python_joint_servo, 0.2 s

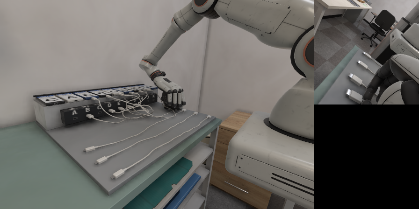R joints 11 55 73 -50 120 129, 537 -152 9, -16 0 -99, -99 -2 16, 0, tips 24 56 153, 27 75 156, 9 62 101, -14 57 90, -30 56 81. Torso joints 507. Base. Camera 123 486 254, 62 -74 -27, -76 -65 5
arm.servo_j([0.195, 0.961, 1.272, -0.873, 2.099, 2.252])
arm.gripper.move(0.000)
arm.move_thumb(0.024, 0.056, 0.153)
arm.move_index(0.027, 0.075, 0.156)
arm.move_middle(0.009, 0.062, 0.101)
arm.move_ring(-0.014, 0.057, 0.090)
arm.move_little(-0.030, 0.056, 0.081)
torso.move(0.507)
base.move(0.000, 0.000, 0.000)

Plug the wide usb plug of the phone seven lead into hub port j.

arm.servo_j([0.196, 0.949, 1.279, -0.882, 2.117, 2.238])
arm.move_thumb(0.025, 0.058, 0.153)
arm.move_index(0.027, 0.072, 0.155)
arm.move_ring(-0.014, 0.058, 0.090)
